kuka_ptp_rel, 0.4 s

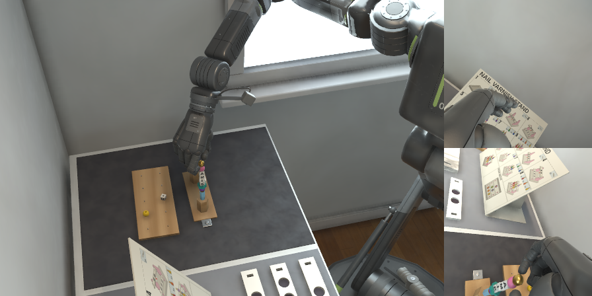R joints 68 91 -90 107 91 -32 -11, 387 -433 158, -1 0 -100, 92 40 0, 12, tips 17 28 106, 18 66 108, 7 43 74, -10 40 66, -22 39 59. L joints 31 29 -11 105 83 -56 51, 510 105 387, -5 -98 -18, -100 5 1, 96, tips 15 12 123, 21 -106 124, 4 -106 125, -13 -107 122, -28 -104 102. Torso joints 354. Base. Camera 944 234 1088, -48 -51 -71, -73 69 0

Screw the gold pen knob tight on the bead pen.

R: PTP_REL {A1 1.67, A2 -6.10, A3 0.90, A4 -13.41, A5 27.78, A6 -17.43, A7 -49.08}
R: GRIP(12.4)
L: PTP_REL {A1 -0.05, A2 -0.01, A3 0.00, A4 -0.02, A5 0.01, A6 0.03, A7 -0.06}
